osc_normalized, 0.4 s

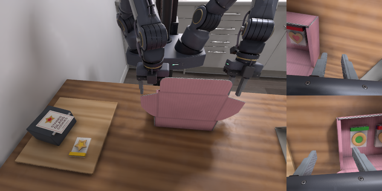R 491 -51 124, 1 0 -100, 3 100 0, 75. L 473 261 116, 34 -10 -94, 0 99 -10, 30. Base. Camera 931 -27 563, -68 -10 -72, -9 99 -4

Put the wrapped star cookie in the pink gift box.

[0.284, -0.569, -0.006, -0.003, -0.049, 0.002, -0.37, 0.000, -0.002, 0.001, 0.000, 0.000, 0.000, 0.46, 0.000, 0.000, 0.000]
